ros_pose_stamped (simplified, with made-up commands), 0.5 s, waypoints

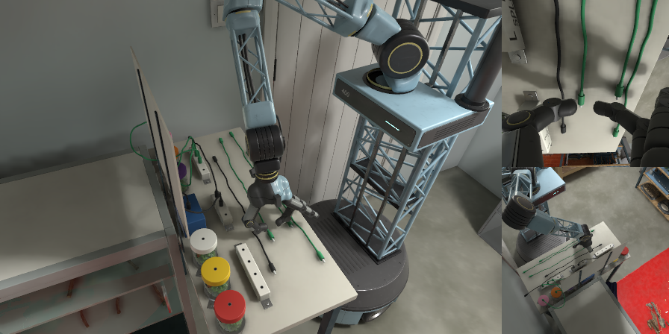R 553 145 884, -3 19 -98, -100 8 5, 25, tips 0 -25 158, 30 123 159, 0 23 160, -30 125 157. Camera 910 665 1678, -36 -65 -67, -88 47 1
pose: {position: {x: 0.5529, y: 0.1447, z: 0.8840}, orientation: {x: -0.672, y: 0.734, z: 0.081, w: 0.051}}
gripper: {position: 0.0247}
thumb: {thumb_x: 0.0000, thumb_y: -0.0252, thumb_z: 0.1580}
index: {index_x: 0.0303, index_y: 0.1227, index_z: 0.1588}
middle: {middle_x: 0.0000, middle_y: 0.0228, middle_z: 0.1600}
ring: {ring_x: -0.0303, ring_y: 0.1250, ring_z: 0.1566}

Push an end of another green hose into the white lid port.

pose: {position: {x: 0.5576, y: 0.1492, z: 0.8590}, orientation: {x: -0.664, y: 0.743, z: 0.069, w: 0.038}}
gripper: {position: 0.0242}
thumb: {thumb_x: 0.0000, thumb_y: -0.0252, thumb_z: 0.1581}
index: {index_x: 0.0303, index_y: 0.1249, index_z: 0.1572}
middle: {middle_x: 0.0000, middle_y: 0.0228, middle_z: 0.1599}
ring: {ring_x: -0.0303, ring_y: 0.1255, ring_z: 0.1561}
